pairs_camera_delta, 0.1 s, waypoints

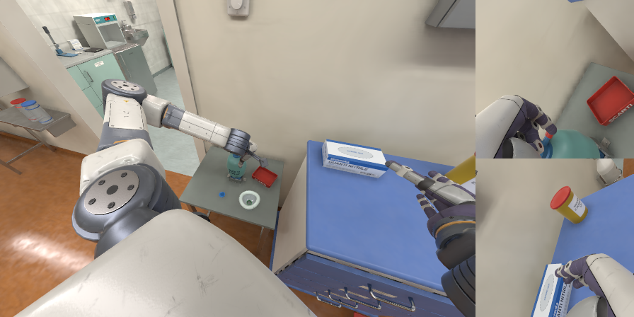R 357 27 321, -5 -60 80, 94 23 24, 96, tips 15 -12 123, 21 106 124, 4 106 125, -13 107 122, -28 104 102. L 34 8 699, -19 56 80, -59 59 -55, 37, tips 15 -11 124, 15 -82 126, 6 -44 74, -10 -40 66, -21 -39 60. Base. Head 46 48. Camera 1531, 0 -67 -74

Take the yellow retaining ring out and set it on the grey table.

R: position x=+1 y=+0 z=+0 | L: position x=-15 y=-34 z=+30 rotation rx=+2.3 ry=+4.8 rz=+8.2 grip=-5 thumb thumb_x=+0 thumb_y=-5 thumb_z=+0 index index_x=+0 index_y=+6 index_z=+0 middle middle_x=+0 middle_y=+0 middle_z=+1 ring ring_x=+0 ring_y=+0 ring_z=+1 little little_x=+0 little_y=+0 little_z=+0 | base forward=+0 left=+0 turn_left=+0.0 | head pan=-0.1 tilt=-0.1
